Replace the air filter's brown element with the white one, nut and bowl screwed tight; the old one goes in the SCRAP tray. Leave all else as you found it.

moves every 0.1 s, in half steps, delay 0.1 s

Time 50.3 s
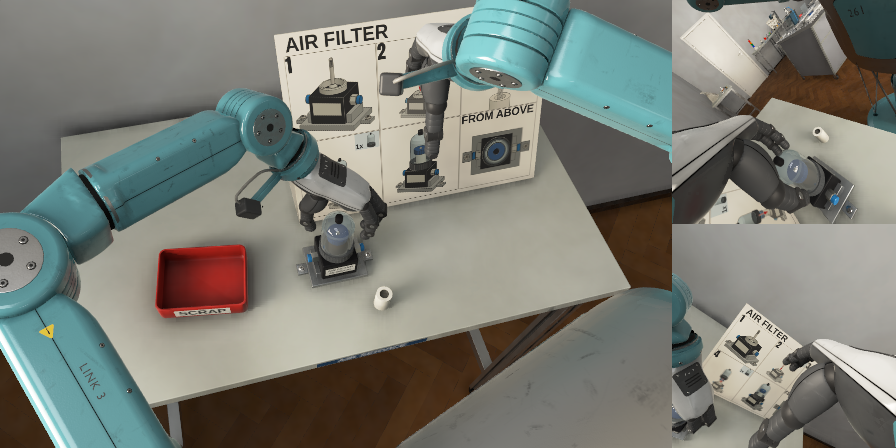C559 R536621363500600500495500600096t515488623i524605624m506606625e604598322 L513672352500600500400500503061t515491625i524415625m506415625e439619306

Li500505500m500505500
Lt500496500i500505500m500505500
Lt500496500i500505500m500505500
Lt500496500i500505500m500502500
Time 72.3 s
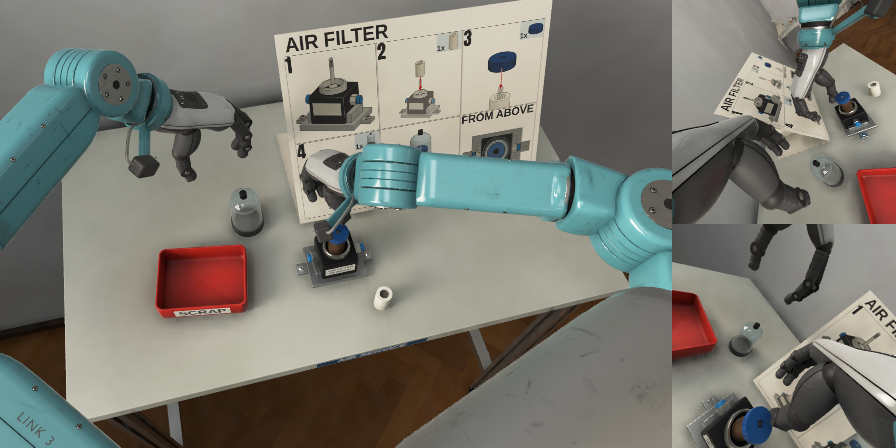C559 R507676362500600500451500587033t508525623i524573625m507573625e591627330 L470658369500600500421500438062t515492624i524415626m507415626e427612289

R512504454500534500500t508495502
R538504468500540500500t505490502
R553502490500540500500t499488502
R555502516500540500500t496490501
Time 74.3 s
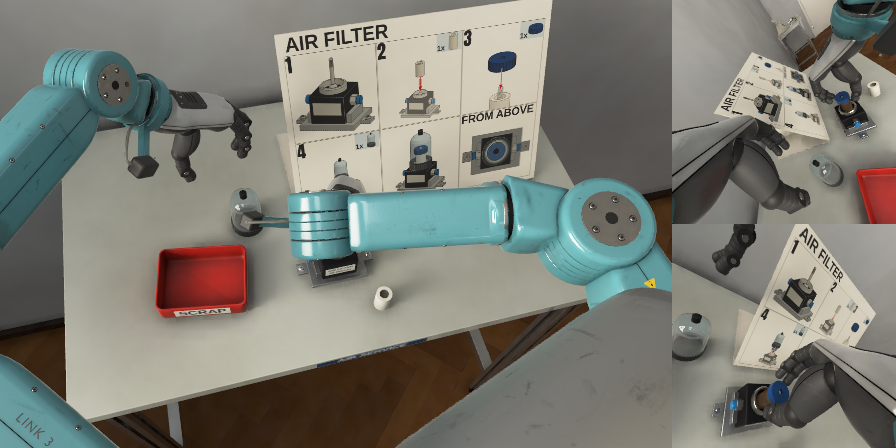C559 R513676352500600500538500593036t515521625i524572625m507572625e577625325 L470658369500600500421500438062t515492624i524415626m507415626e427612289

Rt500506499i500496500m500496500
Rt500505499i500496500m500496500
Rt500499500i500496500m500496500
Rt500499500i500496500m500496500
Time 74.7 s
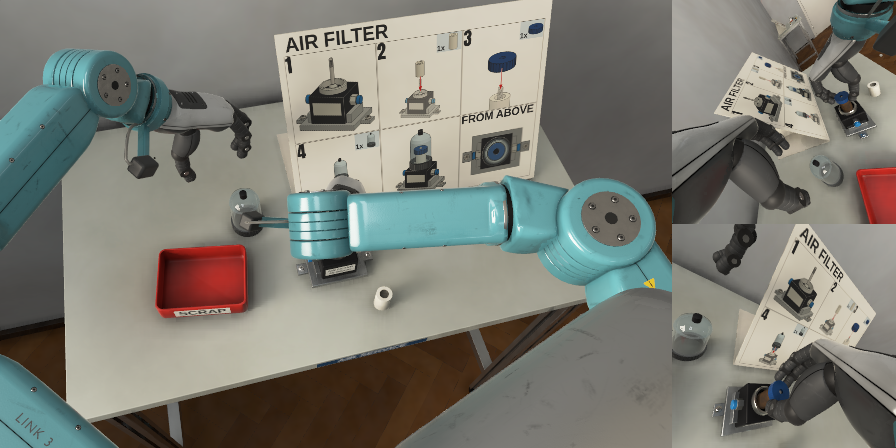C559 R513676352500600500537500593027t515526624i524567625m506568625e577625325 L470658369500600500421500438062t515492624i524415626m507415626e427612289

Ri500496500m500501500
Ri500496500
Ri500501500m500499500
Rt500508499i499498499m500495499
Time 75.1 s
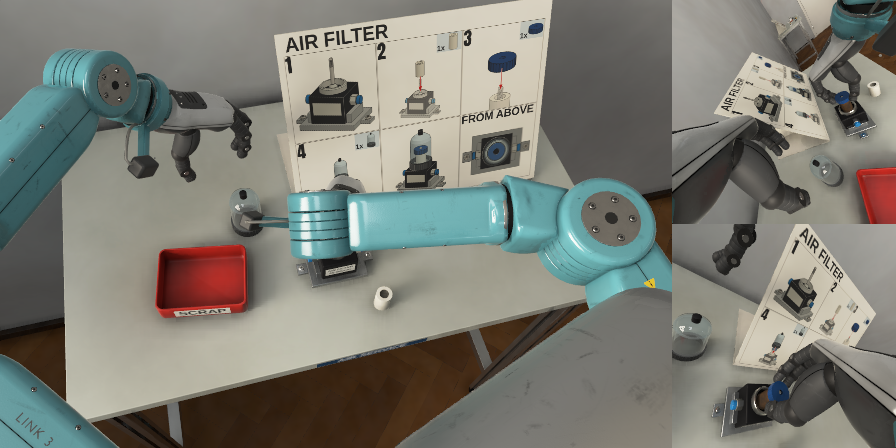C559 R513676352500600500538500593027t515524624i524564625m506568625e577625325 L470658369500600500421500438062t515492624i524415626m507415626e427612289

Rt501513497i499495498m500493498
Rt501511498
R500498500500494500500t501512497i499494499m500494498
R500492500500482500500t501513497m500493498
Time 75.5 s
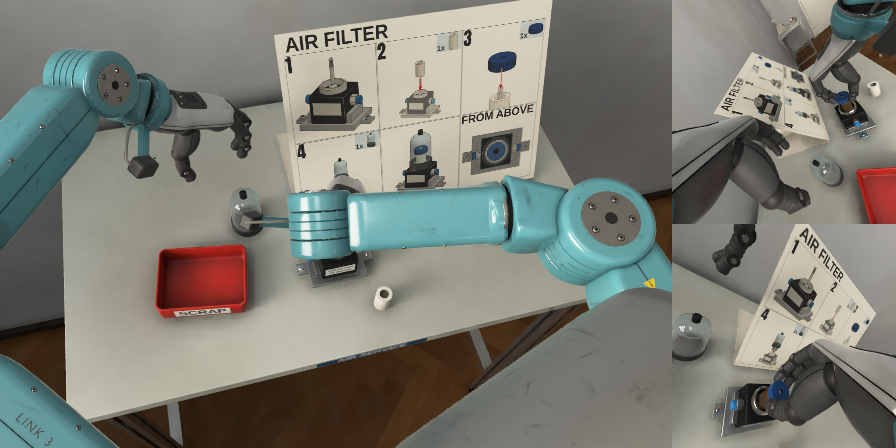C559 R513676352500600500536500593024t515526624i524564625m506566625e577625325 L470658369500600500421500438062t515492624i524415626m507415626e427612289

R500490500500480500500t501514496i499493498
Rt501515496i499492497m499492497
Ri499492498
Rt501515496i499492498
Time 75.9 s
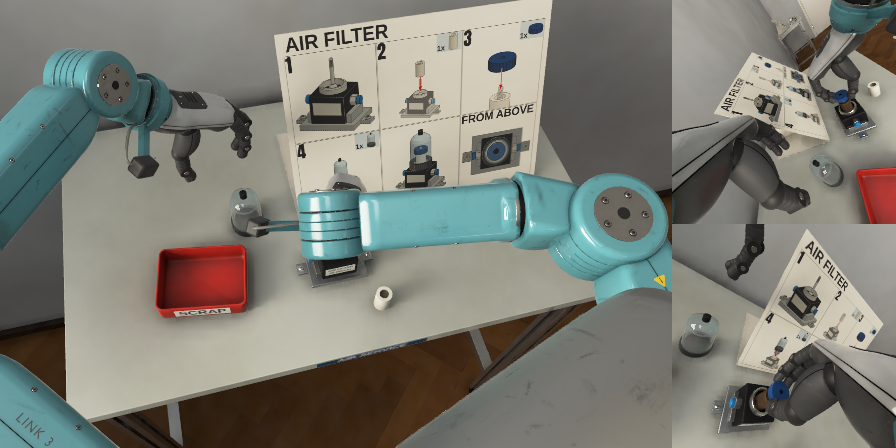C559 R513674352500600500528500596023t515527624i524563625m506565625e579624326 L470658369500600500421500438062t515492624i524415626m507415626e427612289

Rt501516496m500492497
R500498500500498500500 Lt500497500i500502500m500503500
R500490500500484500500t501517495m500491497 Lt500491500i500508500m500509500
R502478500500470500500i499491497 L504500499t500488500i500511500m500512500
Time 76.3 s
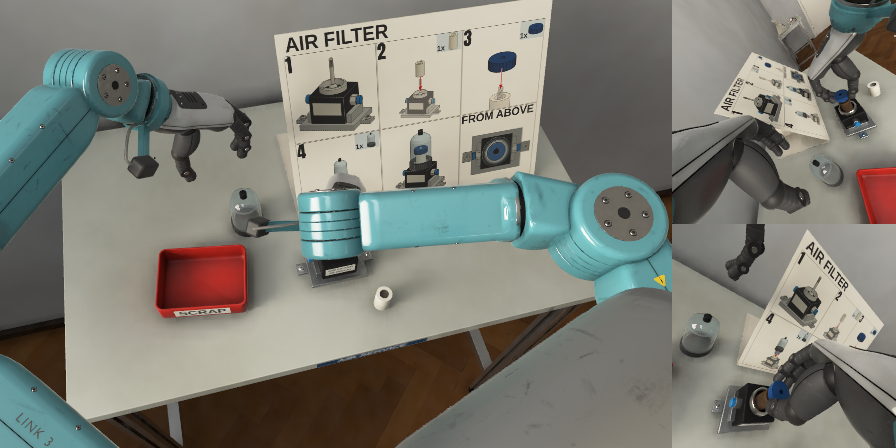C559 R513674352500600500523500597023t515527624i524563625m506565625e580623326 L470658369500600500421500438056t515489624i524418626m507418626e427612289

R510462501500464500500t501518495 L527502490500496500500t500499500i500500499m500501500
R520450501500464500500i498491497 L551506479500490500500t500493499i500503499m500503498
R547450501498464500500e581472513 L574508469500486500500t499500500i500503500m500504500
R573456504498464500500t502520494i498491497m500490496e607478513 L590510465500486500500t500496500m500505500
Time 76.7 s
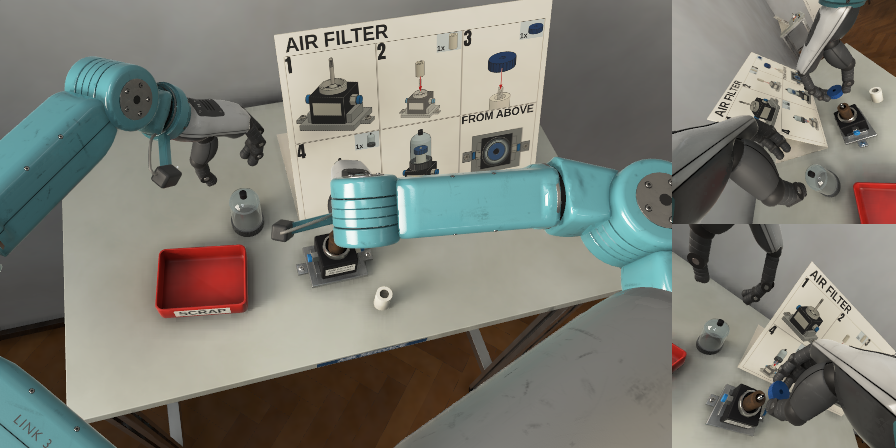C559 R518665352500600500497500600023t515527624i524563625m506565625e592619328 L479659365500600500425500433042t515481624i524424625m507425625e427610288

R590470505500464500500e620490509 L598512464500486500500t500497500i500504500
R594478505500464500500i499490497e623500501 L598512462500486500500t501491499i500503500m500503499
R593484503498464500500e622504491 L595516460500486498500t500499500i500501500m500501500
R593484503498462500500 L592522463500486498500t500496500i500502500m500502500
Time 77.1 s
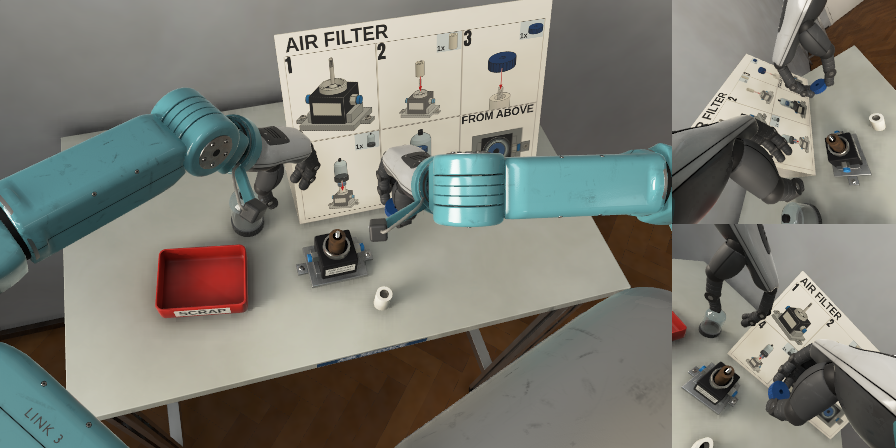C559 R537659353500600500471500596022t515527624i524563625m506565625e618618329 L500662358500600500432500426033t516476624i524428625m507429625e433601290

R592486505500462500500 L578538469500486498500t499502500i501500500m500499500e544472528
R586486506500464500500 L561550475500486500500e533498534
R567488503498464498500 L534560485500486498500i500499500e513528535
R547490501498466498500 L513562494500486498500e496548531
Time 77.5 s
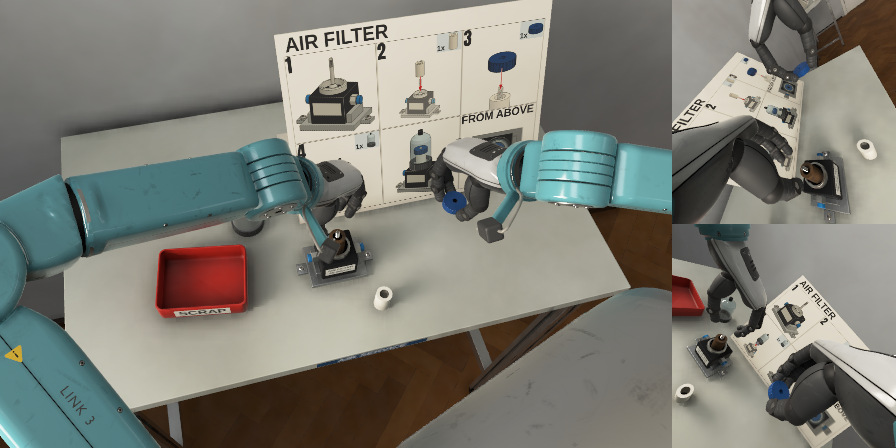C559 R554656354500600500446500584022t515527624i524563625m506565625e639621323 L513672352500600500440500420035t515478624i524428625m507428625e440600297

R525496503500478500500 L500552500500486498500e491550523
L498536502500488500500e496534517
R502500500 L500518502500492500500
hold
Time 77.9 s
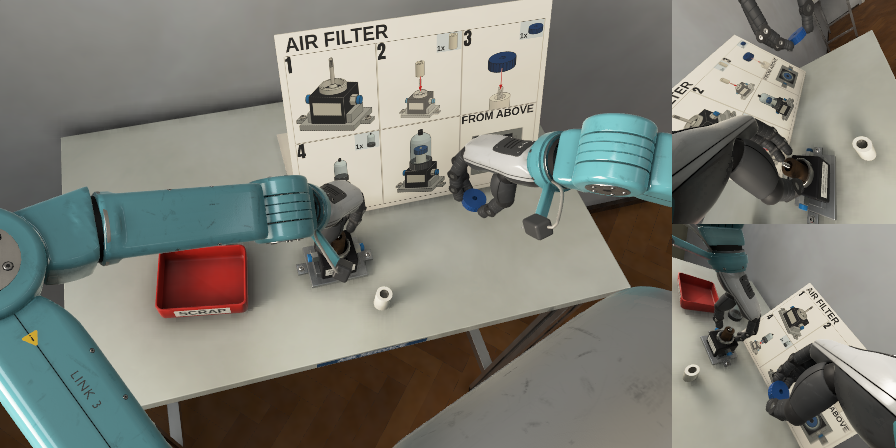C559 R558656354500600500438499579022t515527624i524563625m506565625e643623321 L513680353500600500447500415035t515478624i524428625m507428625e439607301

hold
L498500500
hold
Lt500496500i500505500m500504500
hold
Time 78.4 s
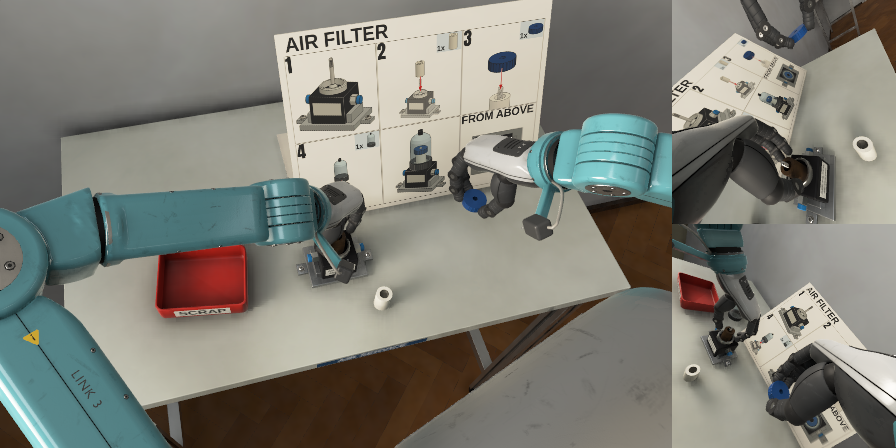C559 R558656354500600500438500579022t515527624i524563625m506565625e643623321 L513680352500600500447500415034t515478624i524429625m507429625e439607301

Li500505500m500504500
Lt500497500i500505500m500504500
Lt500497500i500505500m500504500
Li500505500m500504500
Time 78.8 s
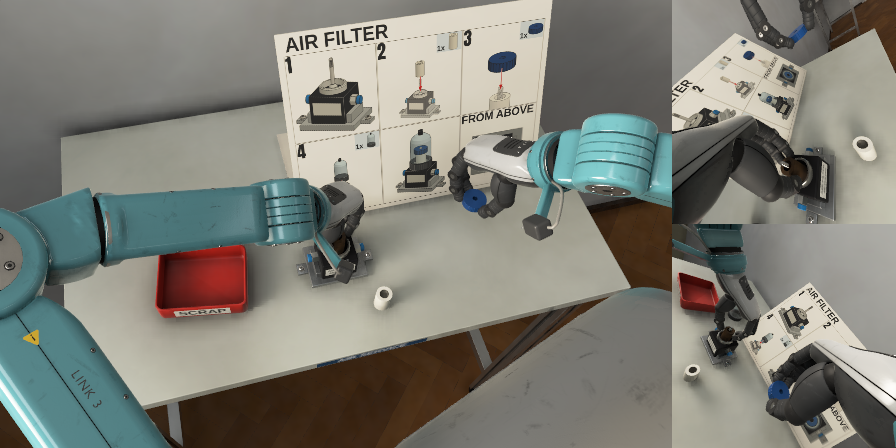C559 R558656354500600500439500579022t515527624i524563625m506565625e643623321 L513680353500600500447500415023t515473624i524436625m507434625e439607301

Lt500497500i500505500m500504500
Lt500497500i500505500m500504500
Lt500501500i500500499m500504500
Li500499499m500505500
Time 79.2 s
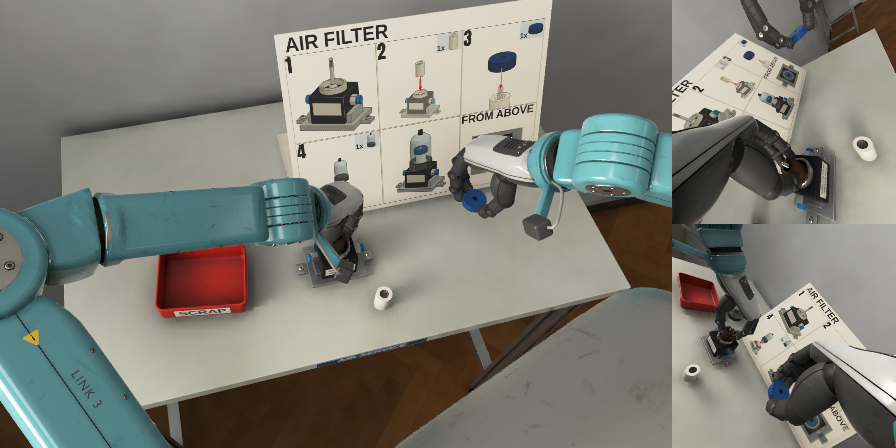C559 R558656354500600500439500579022t515527624i524563625m506565625e643623321 L513680353500600500447500415019t515473624i524439626m507439625e439607301

Lm500505500
Lt501495499i499502500m500500499
Lt501489498i499505499m499502498
Lt501485496i499507498m499504497
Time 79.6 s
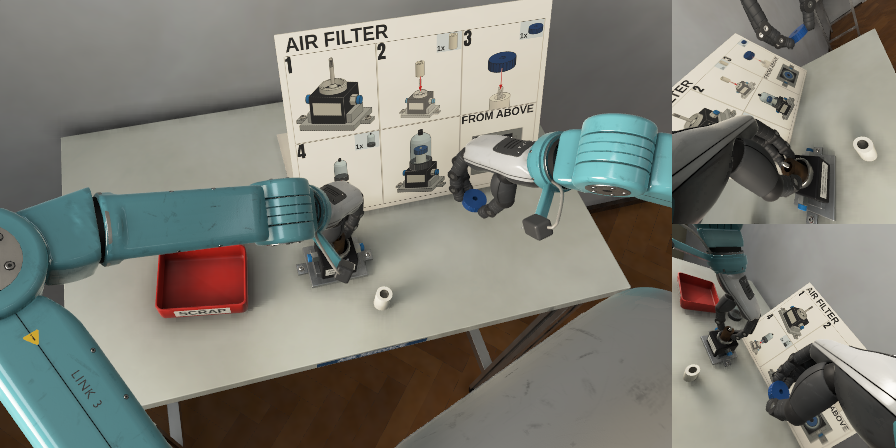C559 R558656354500600500439500579022t515527624i524563625m506565625e643623321 L513680353500600500447500415017t515472624i524439625m506440625e439607301

L500490500t500489497i499506498
L500474500t500490498
L500450500
L500428500m500504499
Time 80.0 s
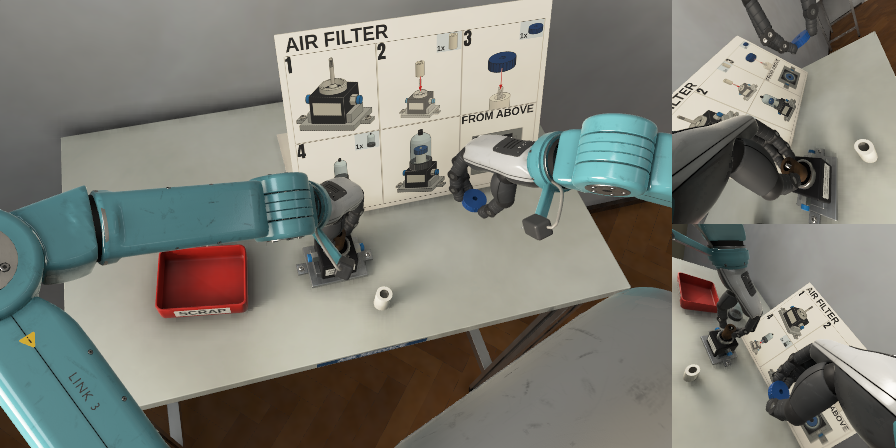C559 R558656354500600500439500579022t515527624i524563625m506565625e643623321 L513675353500600500447500415016t515471624i524439625m506440624e439604299

L485424496
L460440490
L429464482e443516443
L404484475e427538430
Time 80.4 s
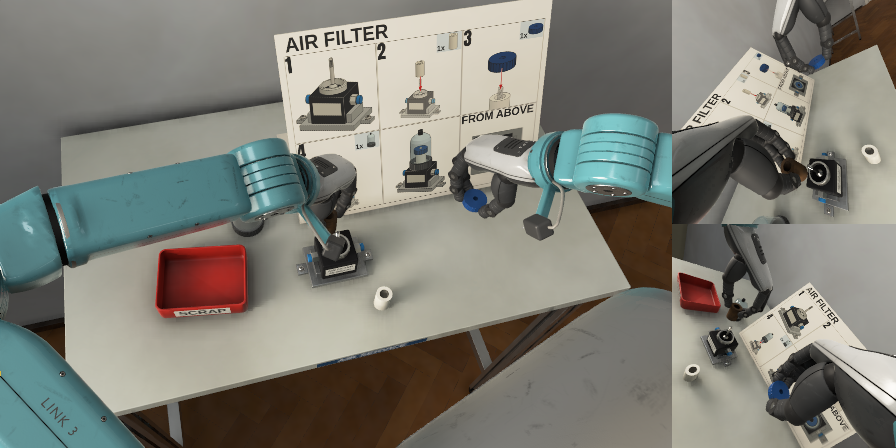C559 R558656354500600500439500579022t515527624i524563625m506565625e643623321 L505662350500600500447500415016t514471624i524439625m506440625e432602290

L391494473t501489497m500505498e426550422
L389498471t501488496i499507498
L391508471t502486496m500506497
L391520473i499508498m500507497
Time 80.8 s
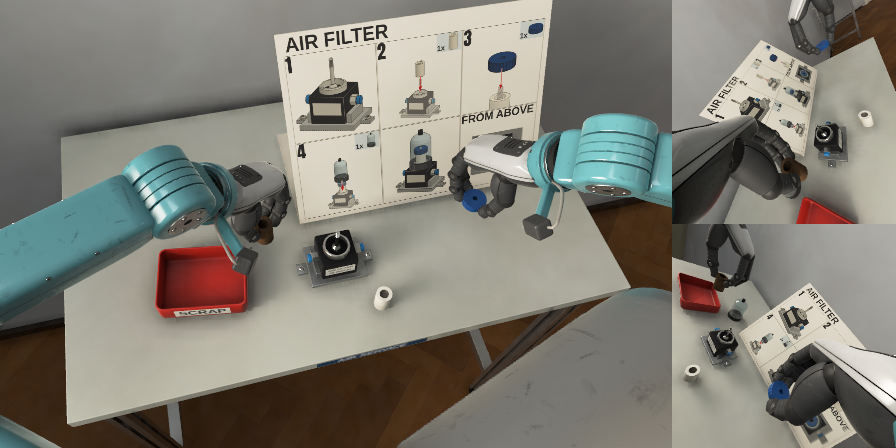C559 R558656354500600500439500579022t515527624i524563625m506565625e643622321 L482662344501600500447501415016t515470624i524439625m506440625e418613272

L406542479
L433570485t501486496
L462582491
L485574496t501491497i499505498m499504498
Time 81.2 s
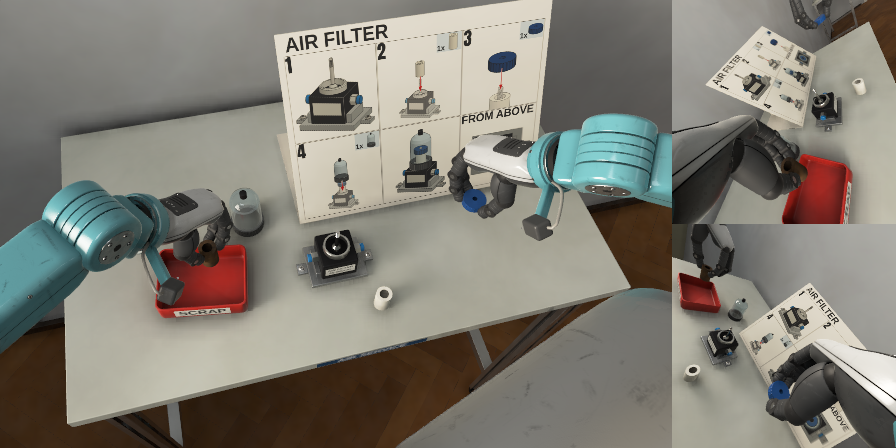C559 R558656354500600500439500579022t515527624i524563625m506565625e643622321 L468674341501600500447500415015t515470624i524439625m507440625e413625262

L496548499t501491498
L500522498m500504498
hold
hold
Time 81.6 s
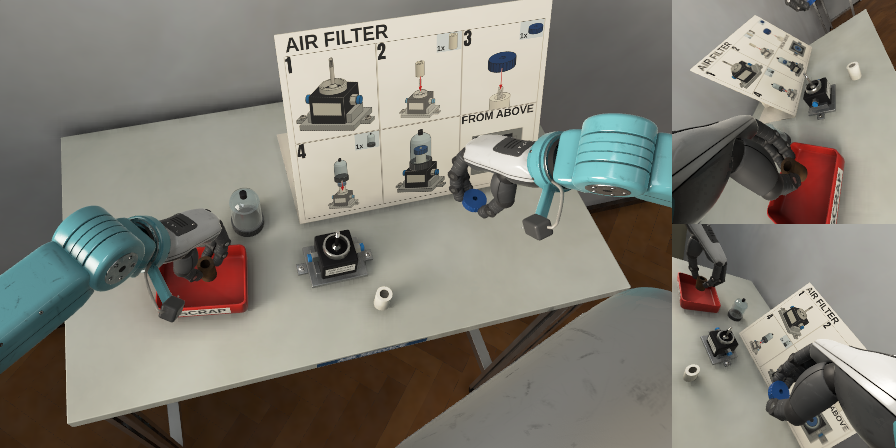C559 R558656354500600500439500579022t515527624i524563625m506565625e643622321 L467681340500600500447500415016t515471624i524439625m507440625e412627262

hold
Rt503520494i497489496 L500520502
L500540502
L500546500
L500540500
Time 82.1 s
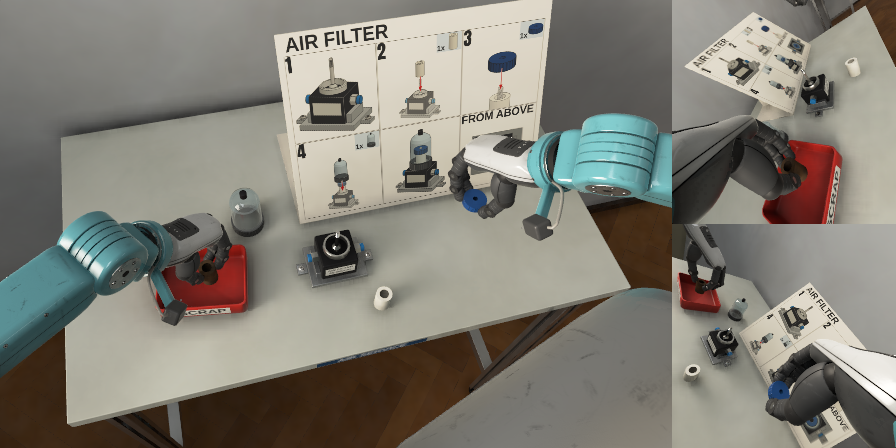C559 R558656354500600500439500579023t516527624i523563625m506565625e643622321 L467686341500600500447500415016t515471624i524439625m507440625e413627263

L500530500
L500522500
L500512500
hold
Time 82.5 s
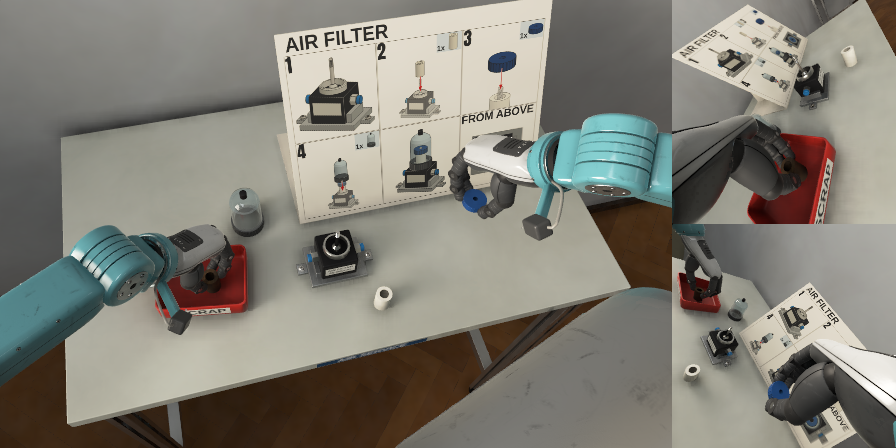C559 R558656354500600500439500579023t516526624i523563625m506565625e643622321 L467692341500600500447500415016t515471624i524439625m507440625e413628264

hold
Lt501492498i499504499m500503499
L500498500t500497500i500501500m500501500
Lt500501500i500499500m500499500
Lt500501500i500499500m500499500
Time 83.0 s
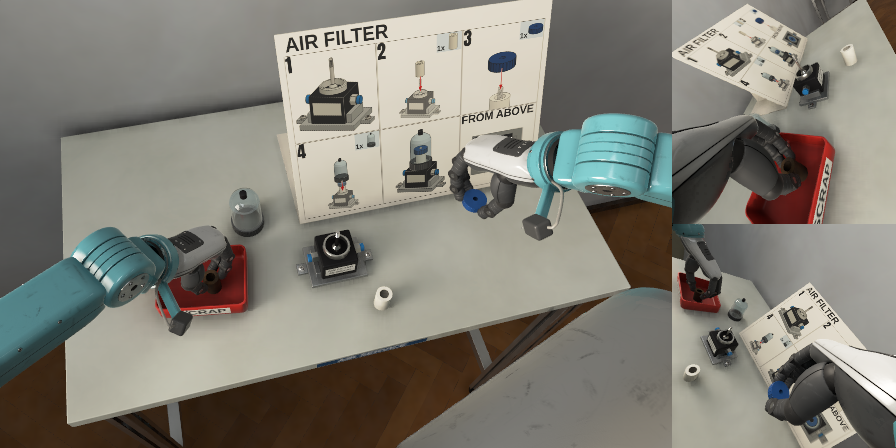C559 R558656354500600500439500579023t516526624i523563625m506565625e643622321 L467692341500600500447500415017t514472624i524439625m507440625e413628264

Lt500502500i500498500m500498500
Rt501520494i499490497 L500496500t500502500i500498500m500497500
L500484500500502500500t500505500i500494500m500493500
L500468500500504500500t501508500i500490500m500489500e497502492
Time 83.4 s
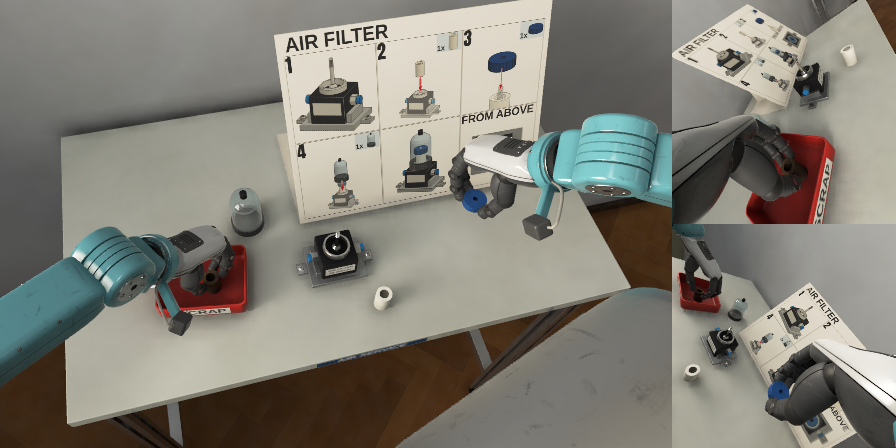C559 R558656354500600500439500579023t516527624i523563625m506565625e643622321 L467691341500600500447500415022t514474624i524436625m507437625e413628263

L500442500500504500500t501506500i500491500m500490500e499500492
L506422499500504500500
L524412499500506500500
L546416495500506500500i499499500
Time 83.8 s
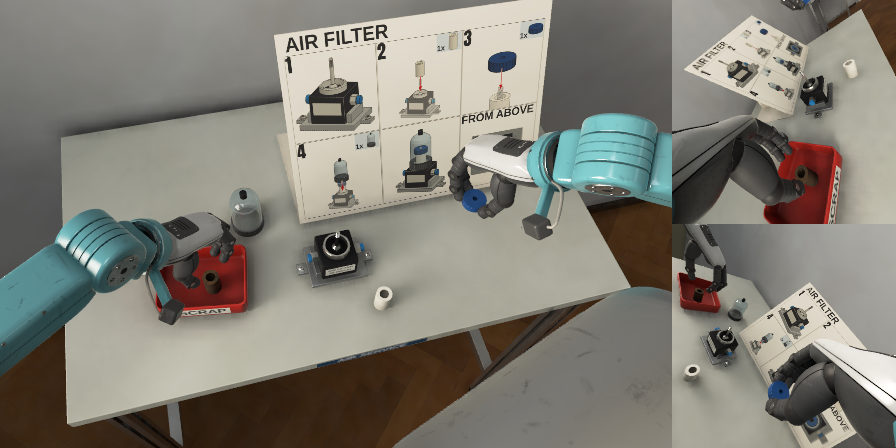C559 R558656354500600500439500579023t516527624i524563625m506565625e643623321 L468678340500600500444500417039t515481624i524427625m507426625e413626262

L572440494500504500500
L592466493500504500500
L604486493500506500500e533446564
L606496493500506500500e540448569
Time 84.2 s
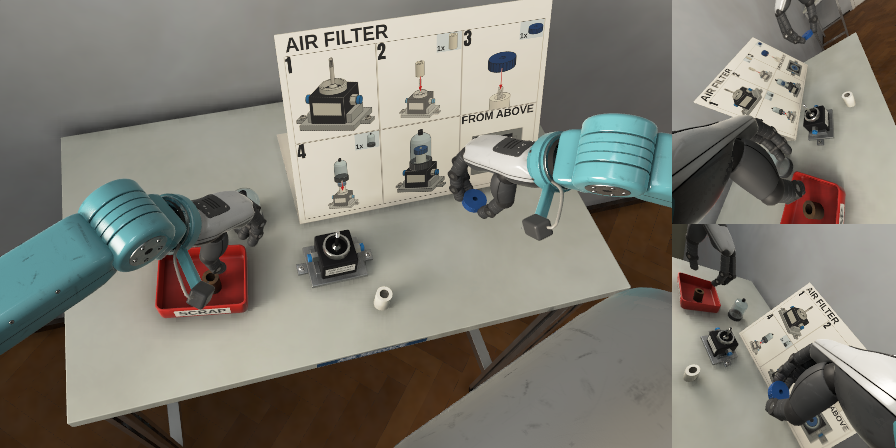C559 R558656354500600500439500579023t516527624i524563625m506565625e643623321 L484667339500600500441500419040t515481624i523426625m507426625e418614272

L608502491e549448572
L608502491500504498500e557448571
L606500491500506498500e569452571
L606502491500506498500e572458568
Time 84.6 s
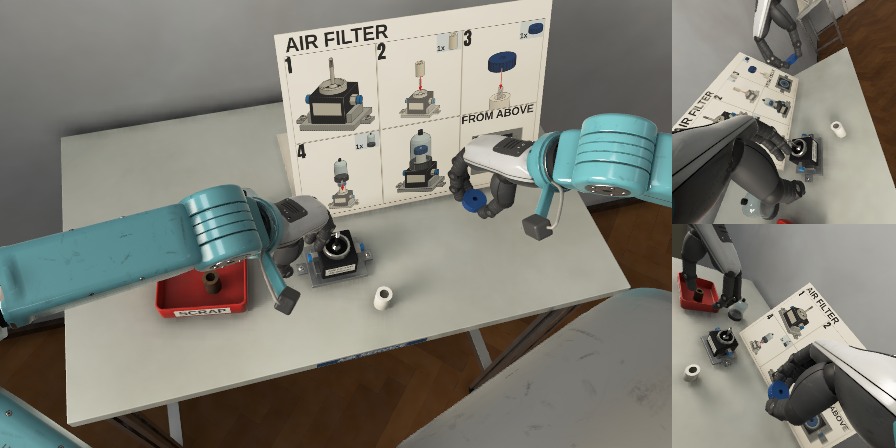C559 R558656354500600500439500579023t516527624i524563625m506565625e643623321 L506667338500600500439500421040t515481624i523426625m507426625e430603288

L602514492e579470570
L592530491500504500500e571496571
L568556494502506500500e550534568
L542574496502506498500e530554556
